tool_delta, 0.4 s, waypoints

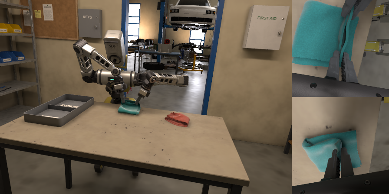R -128 438 1322, 28 95 -14, 14 10 98, 5. L -35 440 1310, -42 90 15, 14 -10 98, 7. Base. Camera 1318, 2 29 96, 100 -6 0

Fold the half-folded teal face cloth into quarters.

R504519519499500500513 L490518520500500500511 B500500500
